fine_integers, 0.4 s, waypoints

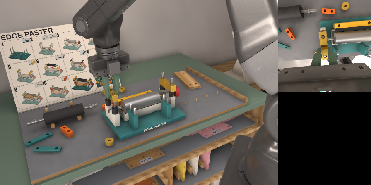R 531 -56 958, 0 0 -100, -55 -84 0, 17. Base. Camera 122 483 1319, 44 -76 -48, -87 -49 -4
53147,-5590,95803,-30100,8988,-66,1744,0,0,0

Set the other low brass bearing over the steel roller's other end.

53153,-5564,93539,-30103,8988,-80,0,-42,-6,0
